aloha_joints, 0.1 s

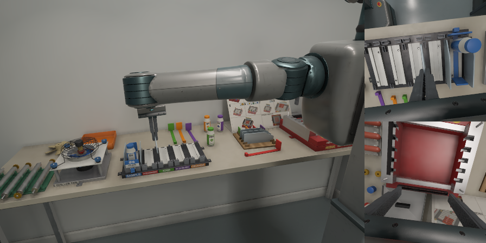R joints 96 49 -103 103 -88 81 -127, 603 -299 169, 0 0 -100, 0 100 0, 128. L joints 98 87 -109 97 -90 80 -168, 456 640 131, 0 -1 -100, -4 100 -1, 3. Torso joints 790. Base. Camera -518 654 601, 91 -14 -38, -18 -98 -6
[1.716, 1.526, -1.895, 1.697, -1.578, 1.390, -2.934, 0.02, 1.681, 0.862, -1.801, 1.791, -1.533, 1.412, -2.224, 1.00, 0.790, 0.000, 0.000, 0.000]

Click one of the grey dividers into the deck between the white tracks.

[1.651, 1.507, -1.923, 1.645, -1.595, 1.293, -3.004, 0.00, 1.680, 0.863, -1.801, 1.791, -1.533, 1.412, -2.225, 1.00, 0.790, 0.000, 0.000, 0.000]
